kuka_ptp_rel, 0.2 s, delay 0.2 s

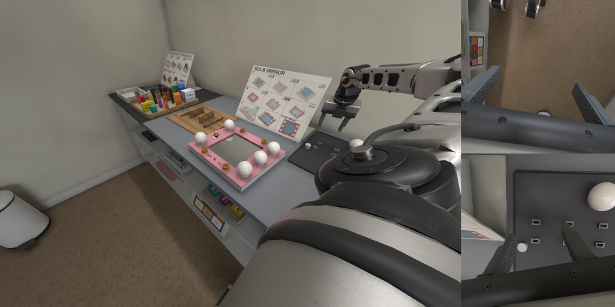R joints 53 113 -74 68 -79 65 35, 176 -770 112, 6 -26 -96, -97 -23 0, 66. L joints 146 48 -96 105 138 -113 65, 293 199 396, 0 0 -100, 0 100 0, 110. Torso joints 348. Base. Head -48 39. Camera 98 -63 432, 52 -57 -63, -74 -68 0

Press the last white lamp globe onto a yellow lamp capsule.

R: PTP_REL {A1 2.18, A2 -0.92, A3 -3.91, A4 -9.60, A5 4.29, A6 1.29, A7 -9.98}
